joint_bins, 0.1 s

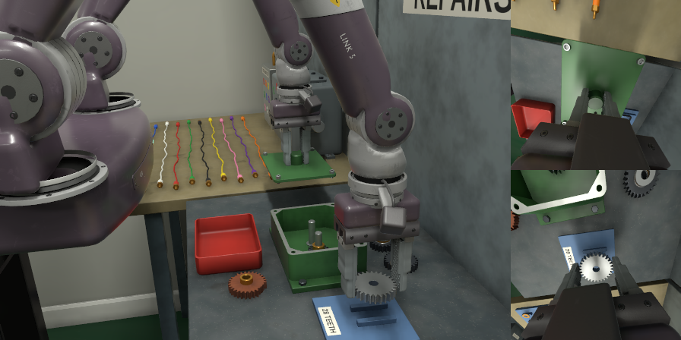R joints -1 26 45 83 -1 26 -89, 442 -181 62, 0 -1 -100, 100 2 0, 59. L joints 8 29 26 101 0 24 83, 425 238 100, -1 0 -100, 100 2 -1, 27. Torso joints 784. Base. Camera 239 -709 428, 10 93 -34, 99 -12 -6

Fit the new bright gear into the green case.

123 123 127 131 128 131 133 133 128 128 128 128 128 128 128 47 128 128 128 128
